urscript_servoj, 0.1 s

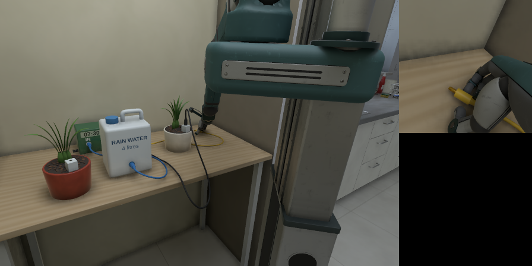R joints 74 104 44 -11 37, 284 -652 -3, 40 -9 -91, -21 -98 0, 17, tips 16 19 106, 18 59 108, 6 44 74. Torso joints 894. Base. Camera 86 575 466, 14 -92 -35, -98 -17 4
servoj([1.2865, 1.8139, 0.7633, -0.1943, 0.6409])
rq_move(209)
set_thumb([0.016, 0.019, 0.106])
set_index([0.018, 0.059, 0.108])
set_middle([0.006, 0.044, 0.074])
set_torso([0.894])
set_base([0.000, 0.000, 0.0000])

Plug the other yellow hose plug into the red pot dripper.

servoj([1.2845, 1.8082, 0.7781, -0.2037, 0.6422])
rq_move(213)
set_index([0.018, 0.054, 0.108])
set_base([0.000, 0.000, -0.0001])
